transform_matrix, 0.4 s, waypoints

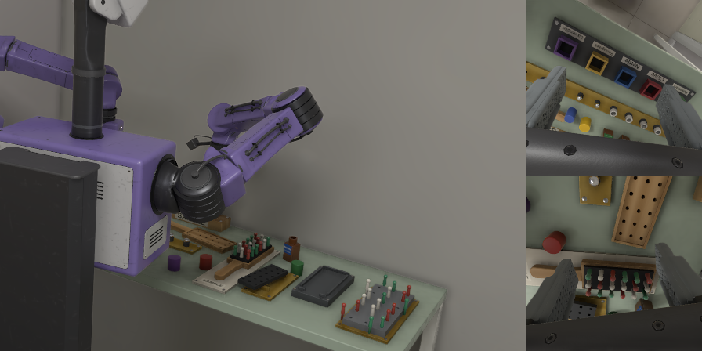R 503 -139 150, -1 0 -100, 100 9 -1, 81. L 338 120 232, 0 0 -100, -13 99 0, 94. Base. Camera -1308 -760 847, 92 26 -31, 30 -95 10
right matrix: -0.089 0.996 -0.011 0.503 0.996 0.089 -0.001 -0.139 0.000 -0.011 -1.000 0.150; gripper: 0.081
left matrix: -0.991 -0.133 0.000 0.338 -0.133 0.991 0.000 0.120 0.000 0.000 -1.000 0.232; gripper: 0.094
base: 0.000 0.000 0.000

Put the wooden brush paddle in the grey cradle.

right matrix: 0.314 0.949 -0.001 0.547 0.949 -0.314 0.003 -0.108 0.002 -0.002 -1.000 0.072; gripper: 0.077
left matrix: -0.991 -0.134 0.000 0.338 -0.134 0.991 -0.001 0.121 0.000 -0.001 -1.000 0.232
